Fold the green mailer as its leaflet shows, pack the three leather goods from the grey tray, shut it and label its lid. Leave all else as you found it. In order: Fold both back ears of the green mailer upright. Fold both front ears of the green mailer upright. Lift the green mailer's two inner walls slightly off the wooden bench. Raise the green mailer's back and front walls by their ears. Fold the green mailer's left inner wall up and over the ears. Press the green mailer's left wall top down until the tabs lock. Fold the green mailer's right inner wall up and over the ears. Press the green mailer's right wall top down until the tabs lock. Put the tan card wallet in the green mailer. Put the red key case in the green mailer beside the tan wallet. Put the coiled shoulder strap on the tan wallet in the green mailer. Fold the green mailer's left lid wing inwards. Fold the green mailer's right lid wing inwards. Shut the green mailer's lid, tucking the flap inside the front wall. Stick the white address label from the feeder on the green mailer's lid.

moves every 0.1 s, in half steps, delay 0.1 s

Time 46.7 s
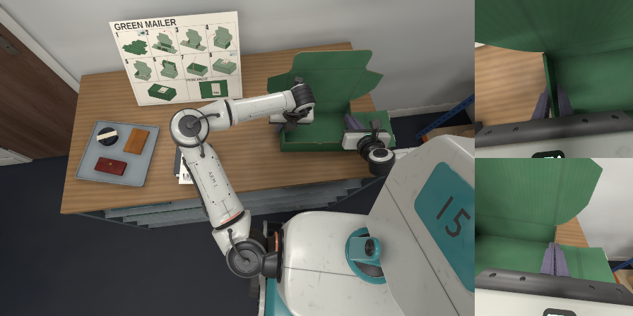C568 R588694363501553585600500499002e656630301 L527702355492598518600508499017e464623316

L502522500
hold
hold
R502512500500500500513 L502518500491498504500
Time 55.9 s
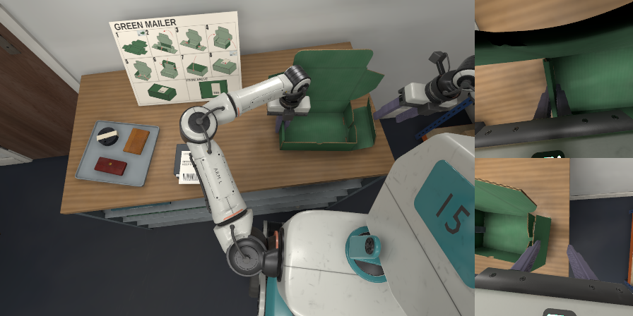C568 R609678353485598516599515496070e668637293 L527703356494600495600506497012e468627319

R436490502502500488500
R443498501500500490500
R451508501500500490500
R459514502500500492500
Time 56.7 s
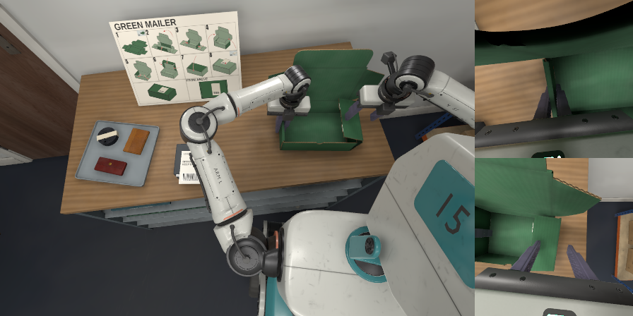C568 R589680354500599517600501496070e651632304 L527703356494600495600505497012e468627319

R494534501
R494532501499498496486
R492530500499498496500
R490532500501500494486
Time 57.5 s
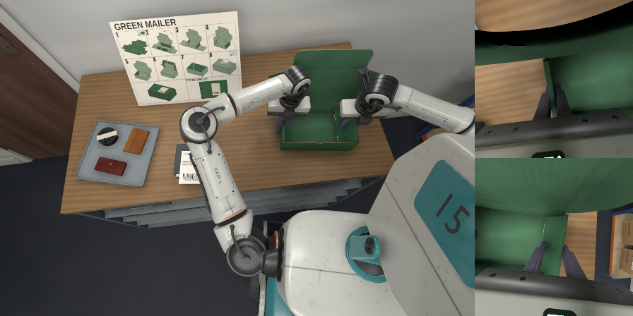C568 R585695354509598517600492496041e645637308 L527703356495600495600505497012e468627319

R508526500
R510520500500500498490
R510512500500500498490
R508506500498500498490
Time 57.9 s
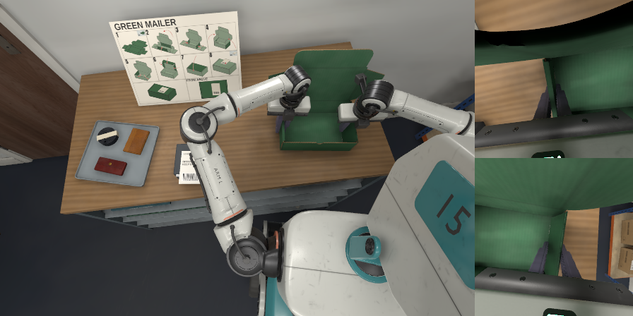C568 R587699354510598517599490496027e646639308 L527703356494600495600506497012e468627319

R508504500
hold
hold
hold
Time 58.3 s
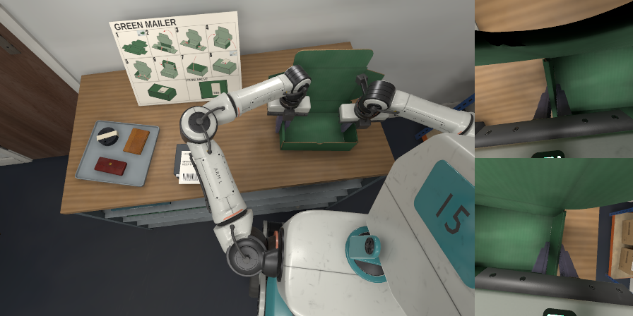C568 R587700354510598517600491496021e647640308 L527703356494600495600505497012e468627319

R504500501501500496507
hold
hold
hold
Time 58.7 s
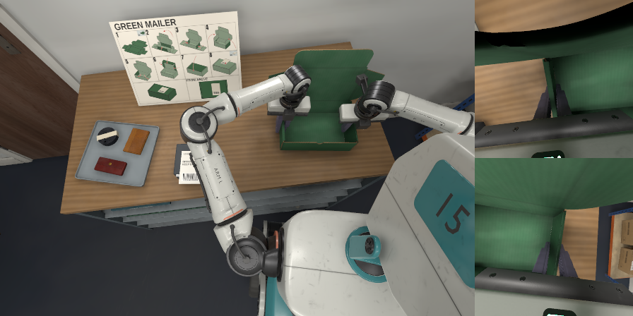C568 R588700354510598517599490497020e647640308 L527703356494600495600505497012e468627319

R502500500
hold
R502498500500500498505
R502496500
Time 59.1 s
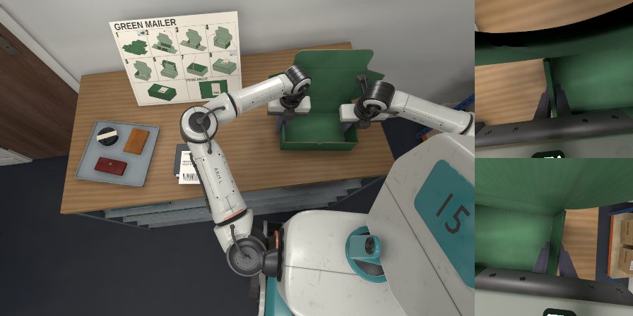C568 R588700354510598517599490496021e647640308 L527703356494600495600505497012e468627319

R502490500
R502486500
R502484500500500500505
R502484500500500498505
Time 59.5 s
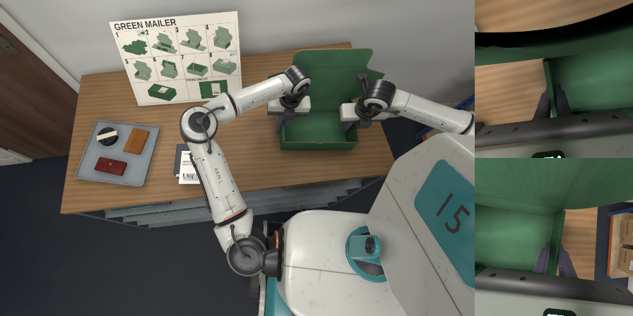C568 R588698354510598517599490497018e647639308 L527703356495600495600505497013e468627319

R502492500500500498505 L496502499499500506506
R500508500500500498505
R502522500500500498505
R502530500501500496505
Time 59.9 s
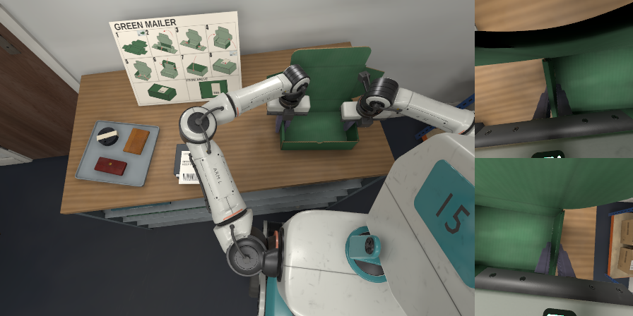C568 R588697354509598517600491497015e648639307 L527703356495600495600504497013e467627319

R502532500
R500538498 L500502500499500504506
R500542498
R498532498499502496505
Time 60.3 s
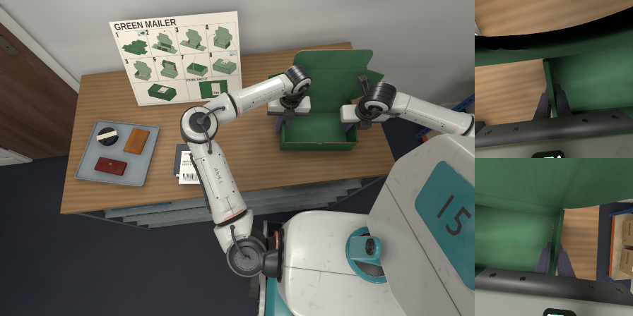C568 R588701354509598518600491497015e649641307 L527703355494600495600506498012e468627319

L500502502500500502500
hold
R498522498497500495505
hold
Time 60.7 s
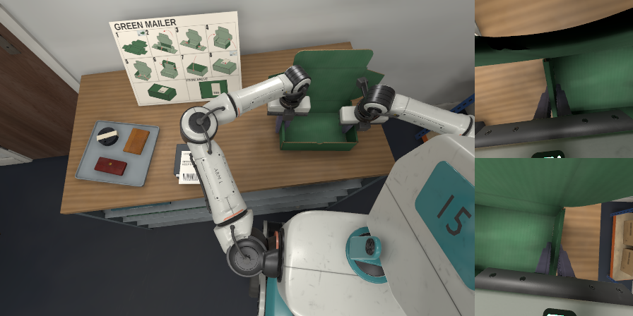C568 R588703354509598518600492496014e649642307 L527703355494600495600505498012e468627319

hold
R498516500489502496500 L500502502500500502513
R498512500480502496500 L500502502500500500500
R498508500476502497500
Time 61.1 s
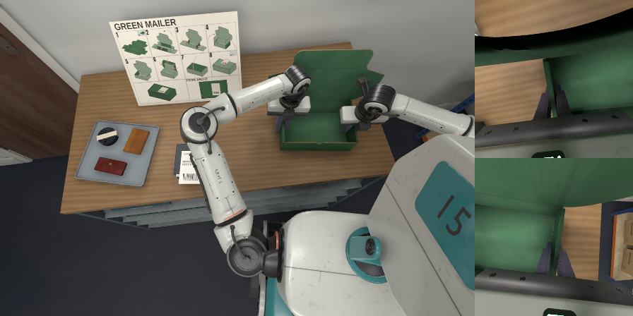C568 R588703354508598516600493496014e649642307 L527703355495600495600505498012e468627319

R500504502476502497500 L500494502
R500498500476502499500 L504458501
R500496500478502498500 L500418500
R500500498486502497500 L500398500e509454485
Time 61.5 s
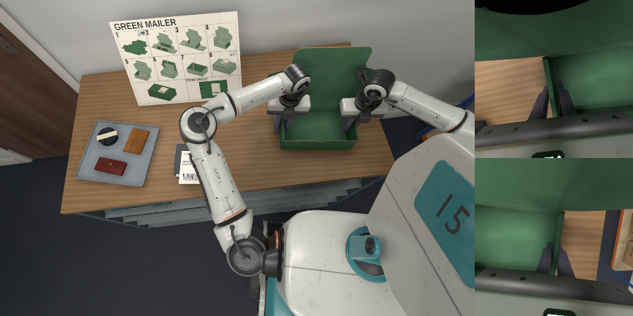C568 R588702354506600501600494497013e644642309 L527700356495600495600505498025e468626319

R500504498 L504400499502500500496e513452484
R502506498496500497506 L530418494516500499500
L559440489535500499500
L585468482549502499500
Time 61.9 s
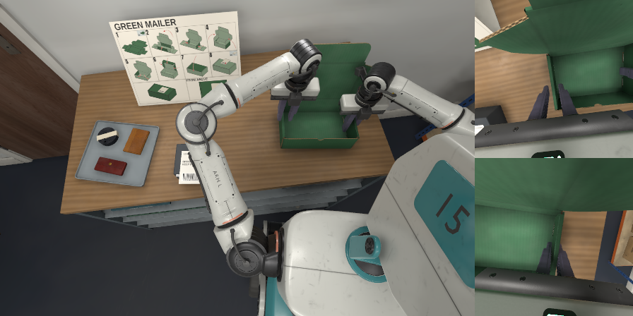C568 R588702354505600496600495497012e643642310 L530679355495600500600505498025e469616315

L600490479556504496496
L605500475558504495500
L605500475560502495496e580448487
L605498473560502495500e607446482
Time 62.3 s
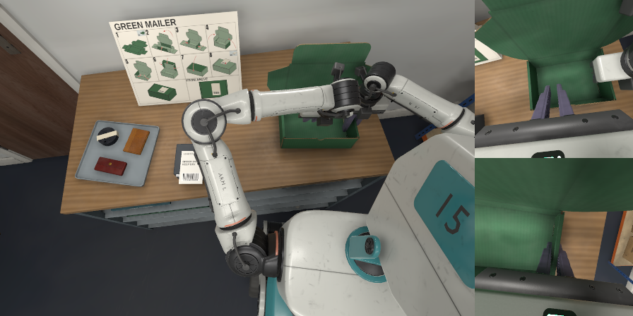C568 R588702354505600496600495497012e642642310 L553675349498589545600503498013e483603311

L603496473558502495497
L600500477552502496500
L598508480542504496497
L586520488525502497500
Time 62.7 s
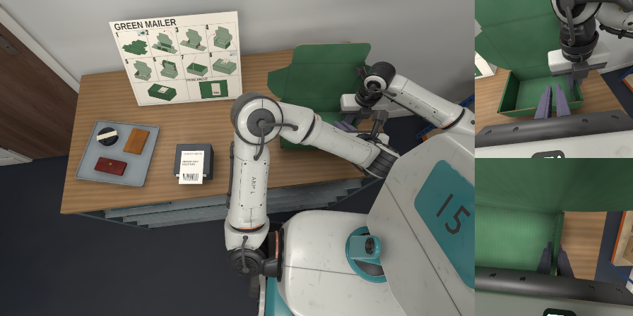C568 R588702354505600496600495497012e642642310 L572674344501566575600502497010e505597307

R500504498497502495506 L568528495509500498497
L539520499
L512508500
hold
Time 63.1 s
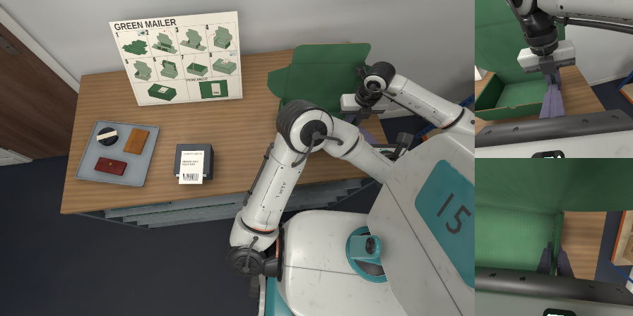C568 R588702354505600495600495496012e642642310 L587679342502557582600501497000e524601304

hold
L500500500
hold
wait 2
R502502500499498496500 L502506509500498500500
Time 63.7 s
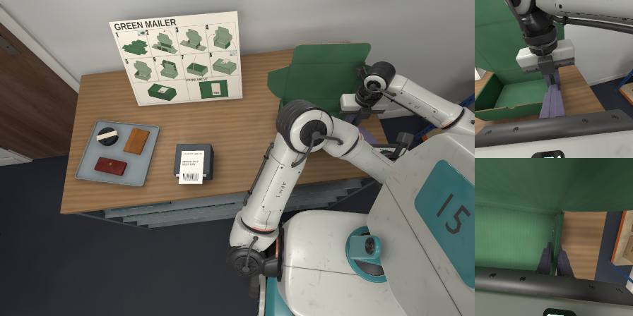C568 R588702354505600495600495496012e642642310 L587679342503558582600500497000e523601305

R502500500499494496500 L503514517500496500500e508520514
R502502500 L502520513e506526520
R500502498 L499522504500498500500e505524517
R500502498 L500522500e506518511
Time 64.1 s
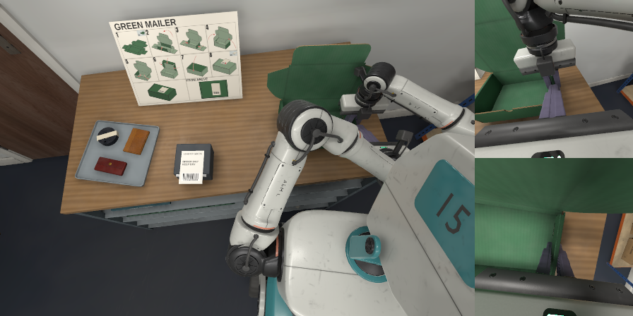C568 R588702355505600496600495499012e643642310 L588680344501557582600500499000e524604307

R500502498 L500524500
L496526499
R500498498 L496530499
hold
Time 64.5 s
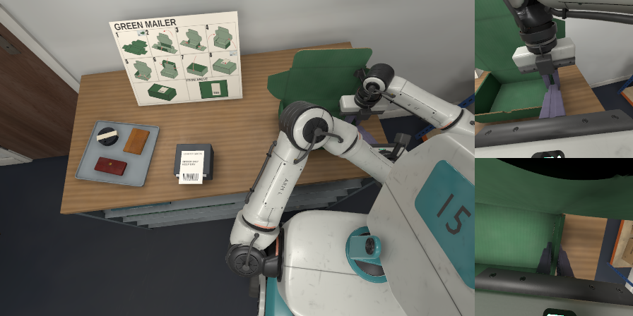C568 R588703355505600496600495499012e642643310 L588682345501555583600499499000e526607308

hold
L496530499
L496532499
L496538499e499522516
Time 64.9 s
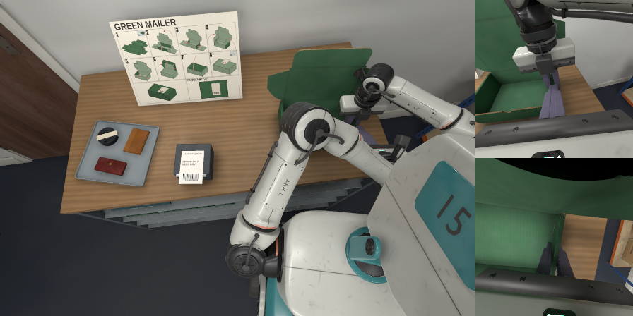C568 R588703355505600496600494499012e642643310 L588682344501554584600499499000e526607308

L496540499e496526520
hold
hold
hold
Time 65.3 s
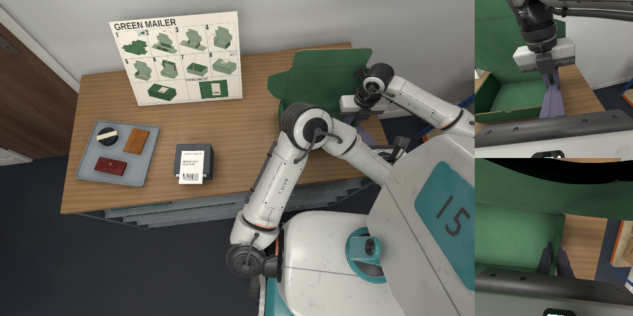C568 R588703354505600495600495499012e642643310 L588683344501553585600499499000e526608309

hold
hold
hold
L496542499
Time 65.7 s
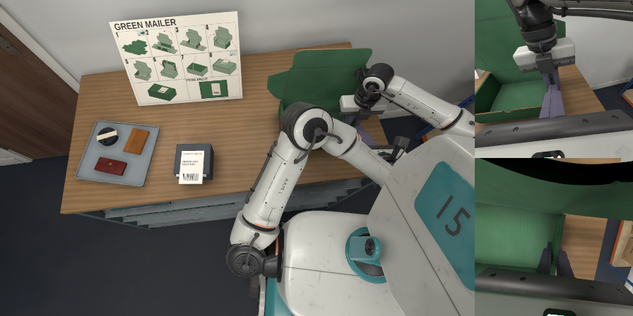C568 R588703354505600495600495499012e642643310 L588683344501553585600499499000e526608309

L496546499
L496548499
hold
hold
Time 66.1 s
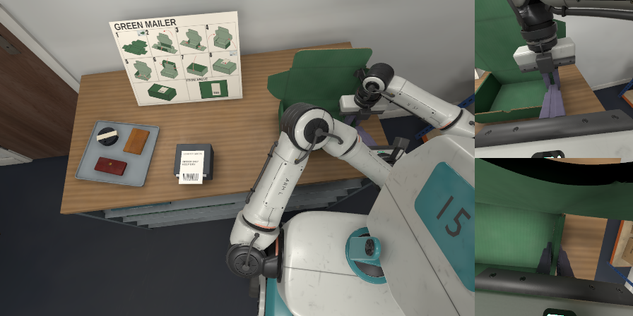C568 R588703354505600495600495499012e642643310 L588683344501552585600499500000e527609309

R500500500500500498516 L488508500485502503500
R500500500500500500500 L471474503481502502500
L431458507480500500500
L397464505478500500500
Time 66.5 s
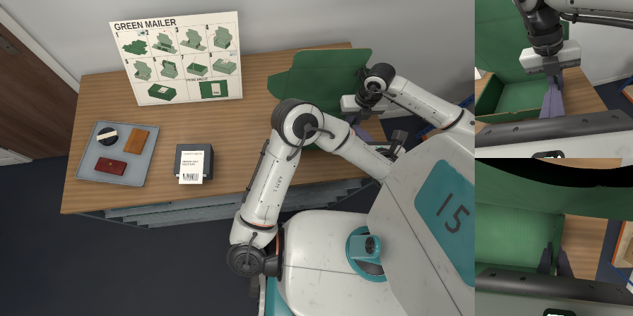C568 R588703354504600495600496499014e643643310 L584679345501559581600500499000e521606310

L378484507473500501500
R500492500 L374494510469498500500
R500450502 L373498514465498499500
R497404506500502500500e485438495 L373500516464498499510
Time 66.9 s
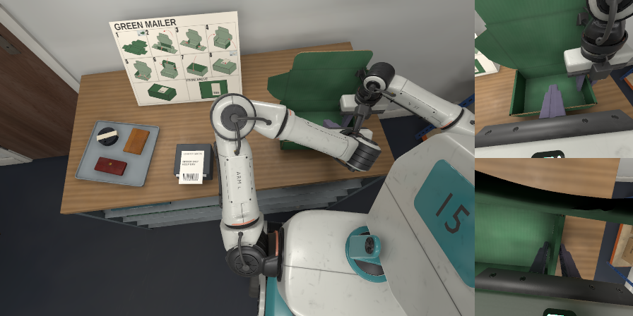C568 R588701354505600495600495499028e642643310 L557676347501574567600500499000e490603312

R501384504495512505500e486418487 L371502516462488495508
R508388502491524513505e492430486 L373502514463474489529
R516410503488540522500e512448480 L373500512470450478500
R520432502482554529508e528470481 L376500511478428467540
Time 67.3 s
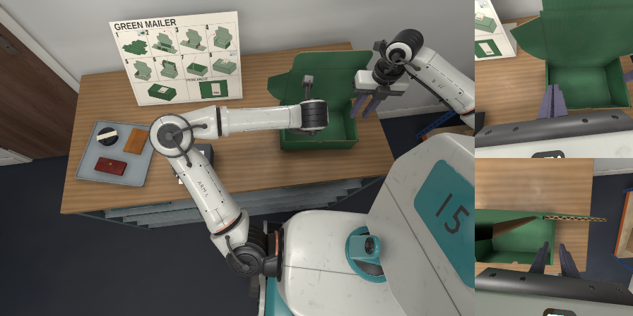C568 R590675355494599490598503481028e641626307 L526676351500591542598491519006e453614304

R522448502482560531500 L384500508485412462540
R522458504482560531506 L395500508489404463540
R522462504480560531500 L397500505491402462540e441536446
R524460505480560531503 L393502504493404462540e441540438
